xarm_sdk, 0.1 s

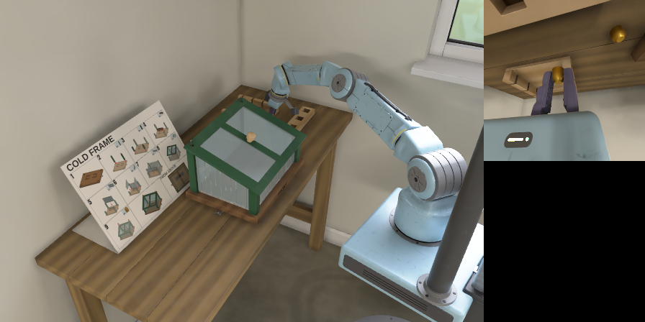R 778 -247 73, 26 6 -96, -21 98 0, 17. Base. Camera -173 988 1018, 53 -59 -60, -75 -66 -1
arm.set_servo_cartesian([777.6, -246.9, 73.0, -179.9, 15.6, -167.7])
arm.set_gripper_position(198)
base.move(0.0, 0.0, 0.0)

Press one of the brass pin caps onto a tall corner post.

arm.set_servo_cartesian([777.1, -217.7, 125.2, -179.9, 15.6, -164.3])
arm.set_gripper_position(0)
base.move(0.1, 0.0, 0.0)
